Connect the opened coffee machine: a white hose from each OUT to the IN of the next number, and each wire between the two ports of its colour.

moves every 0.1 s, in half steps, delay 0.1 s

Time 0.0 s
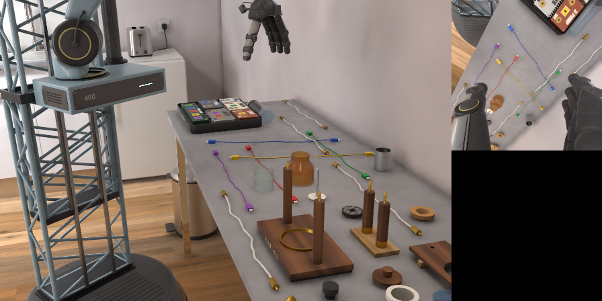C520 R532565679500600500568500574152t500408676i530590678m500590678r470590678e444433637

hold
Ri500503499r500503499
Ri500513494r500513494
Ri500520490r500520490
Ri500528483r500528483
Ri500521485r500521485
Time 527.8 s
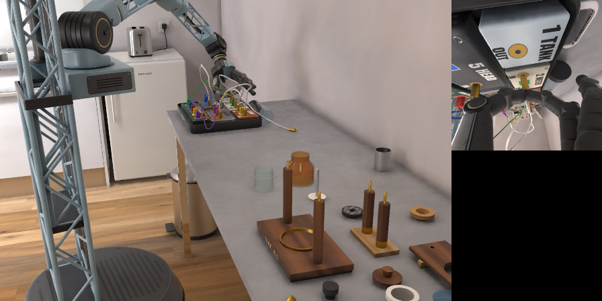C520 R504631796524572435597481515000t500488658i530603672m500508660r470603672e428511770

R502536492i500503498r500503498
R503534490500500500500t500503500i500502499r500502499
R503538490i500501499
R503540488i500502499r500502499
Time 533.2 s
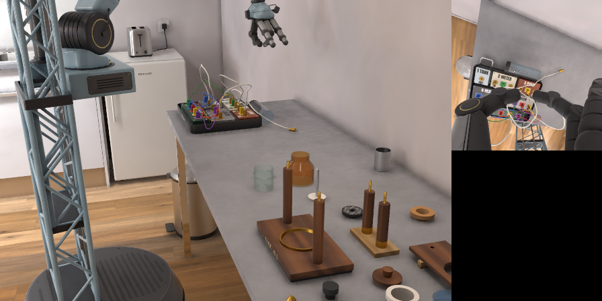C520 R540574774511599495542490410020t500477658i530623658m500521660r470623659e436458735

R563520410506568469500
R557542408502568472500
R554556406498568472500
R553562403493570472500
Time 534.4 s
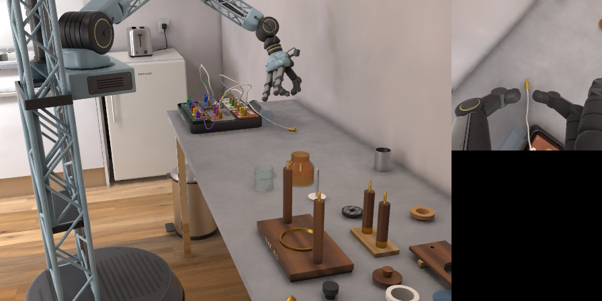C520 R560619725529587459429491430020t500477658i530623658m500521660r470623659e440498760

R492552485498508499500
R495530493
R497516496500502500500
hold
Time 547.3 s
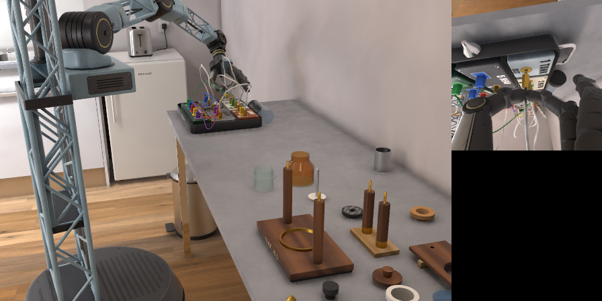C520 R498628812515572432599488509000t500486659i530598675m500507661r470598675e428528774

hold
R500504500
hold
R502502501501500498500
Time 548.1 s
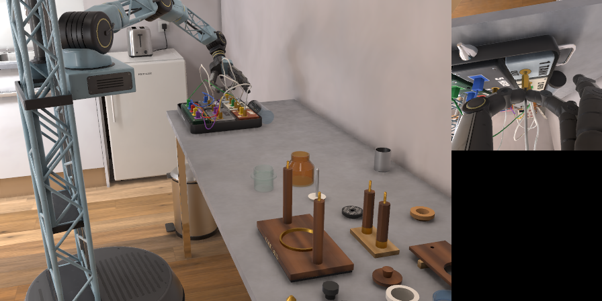C520 R499629812517572433599486509000t500486659i530598675m500507661r470598675e427527774

R501500503502500496500
hold
hold
hold
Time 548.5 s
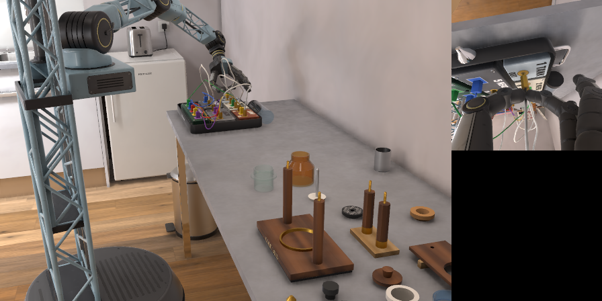C520 R500629813519573434598483509000t500486659i530598675m500507661r470598675e425527774

hold
hold
R501502498m500494497
R501506498t500504498i500503498m500495497r500503498
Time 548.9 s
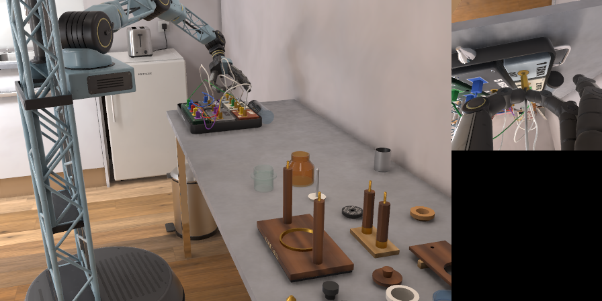C520 R499629813519573434598483509000t500486659i530598675m500507661r470598675e425527774

R500510496t500503498i500506497r500506497
R500512496i500508496r500508496
R500514496i500507496r500507496
R502518496m500495498
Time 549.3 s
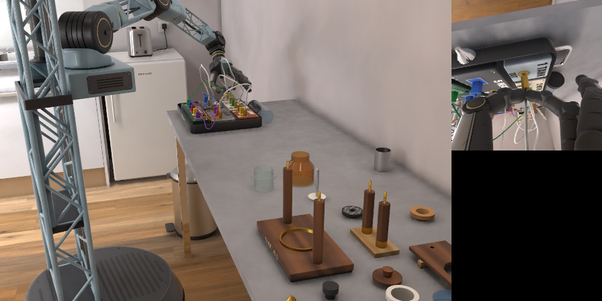C520 R499630813519573434598483509000t500486658i530603672m500508660r470603672e425527774

R502520496i500503498
R502520496t500504499
R503524495
R503528495
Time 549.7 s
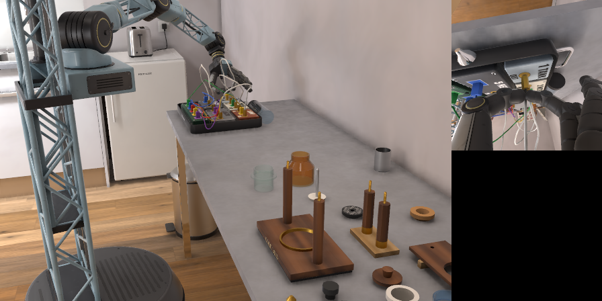C520 R499631813519573435598483509000t500486657i530608670m500508659r470607670e425527775

R505530494t500503500r500501499
R505534494
R505532494i500501499r500502499
R503536495
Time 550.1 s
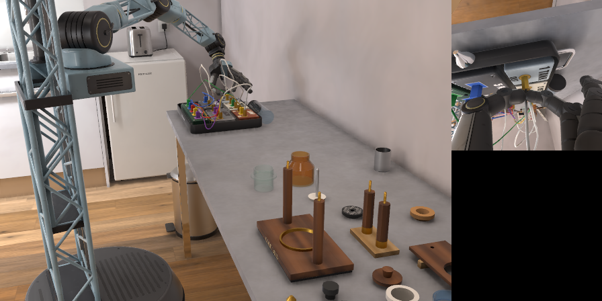C520 R499632812519573435598483509000t500486656i530608669m500508659r470608669e426528775

R501502503500500500500i500502499
R503502504
hold
hold
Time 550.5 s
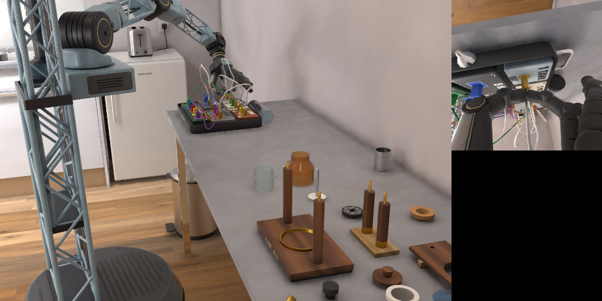C520 R499632813519574435598483509000t500486658i530610668m500508660r470609669e426527774

Rr500501500
hold
hold
R501504498r500502498
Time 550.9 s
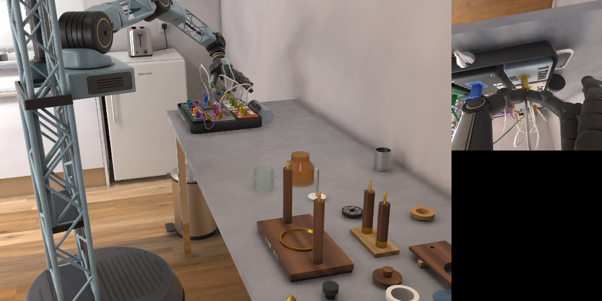C520 R499632813519574435598483509000t500486658i530610668m500508660r470611668e426528774

R501502498r500503497
Rr500502498
Rr500499501
hold
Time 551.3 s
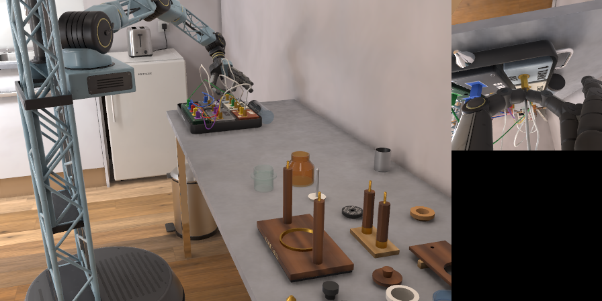C520 R499631813519574435598483509000t500486658i530610668m500508660r470613666e426527774

hold
R500500500r500499500
Rr500501499
Rr500500499
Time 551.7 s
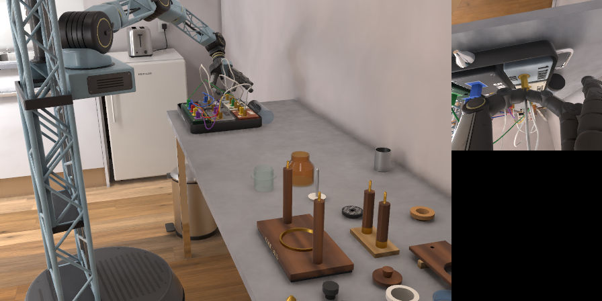C520 R499631813519574435598483509000t500486658i530610668m500508660r470611668e426527774

hold
R500500500r500499500
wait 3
Rr500501500
Rt500500499i500504497m500499499r500504498
Rt500495499i500510493m500507499r500510493
Rt500492500i500514490m500512500r500512491
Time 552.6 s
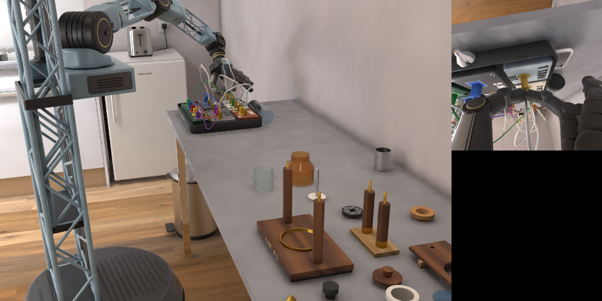C520 R499631813519574435598483509000t500485658i530612667m500508660r470613666e426527774

Rt500492500m500512500r500510492
Rr500506495
Ri500502498m500503500
Rt500499500
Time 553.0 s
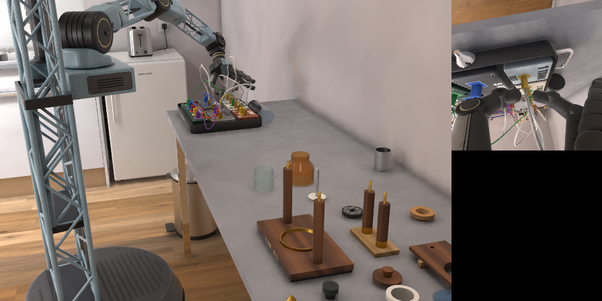C520 R499631813519574435598483509019t500478658i530623659m500520660r470624657e426527774

R499498502i500502498
R497490521i500503497
R494476541t500499500m500501500
R487450556503498504500t500495500m500505500
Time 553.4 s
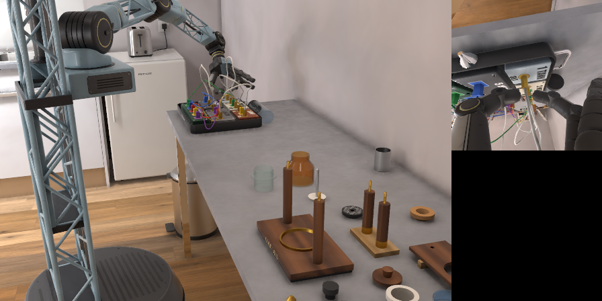C520 R499630816519574435598483509020t500477658i530622659m500521660r470625657e426528775

R479422554506496505500t500492500m500508500
R470394543510494507500t500489501m500510500e477434498
R466382530514492509500t500501500m500499500e461398494
R456378519517490510500t500499500m500500499e439376493
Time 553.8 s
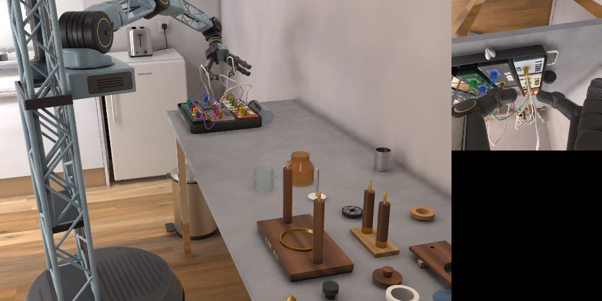C520 R494613826518578440598486512036t500469658i530622659m500529660r470625657e425525774

R448378506516488512500t500498500m500502500e417376487
R437384492516486512500t500492500m500508500e394380485
R432398476515486510500t500490506m500511506e380388478
R429410464515486510500t500488511m500511511e380394469
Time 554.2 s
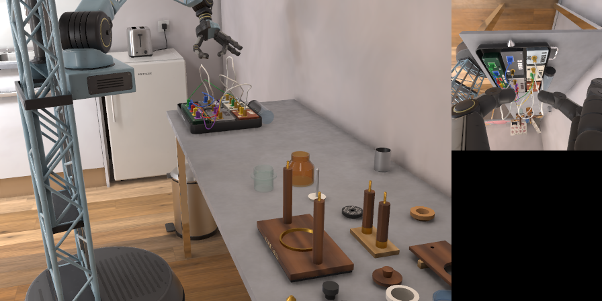C520 R483590827517586451598492520042t500466658i530622659m500532660r470625657e409500772

R428422457514484509500t500488515m500511515e400392454
R429430453511484510500t500491511m500507511e424390441
R429434448511486510500e440392431
R427434448511486510500
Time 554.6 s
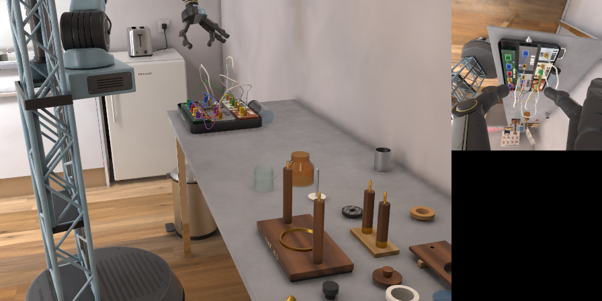C520 R468574818516591462595496530069t500453673i530622659m500545676r470625657e387476763

R428438450511486510500
R441450461507488508500e481420429
R460466472504492506500
R478480485503496504500
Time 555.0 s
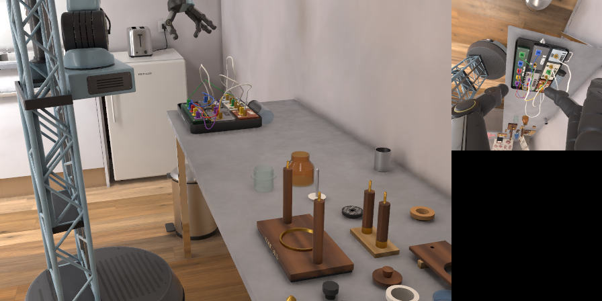C520 R454563809513595471592499539071t500451675i530622659m500545677r470625657e379456746

R488488492501498503500
hold
R498498499
hold
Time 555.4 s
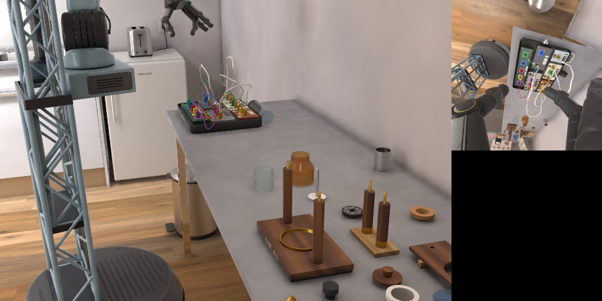C520 R452560808513595471592500540070t500452674i530622659m500545677r470625657e378452742

hold
hold
hold
hold
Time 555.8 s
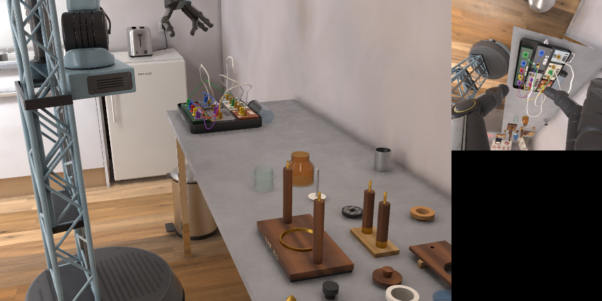C520 R452560808512595471592500540070t500452674i530622659m500545677r470625657e378452742

hold
hold
hold
hold
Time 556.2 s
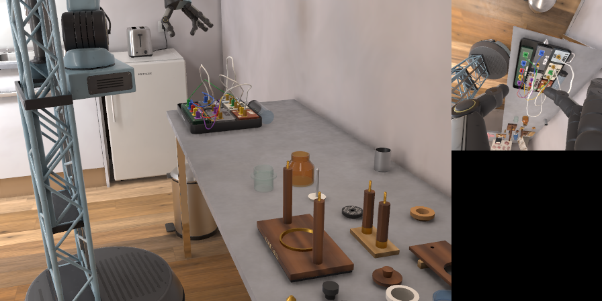C520 R452560808512595471592500540070t500452674i530622659m500545677r470625657e378452742

done
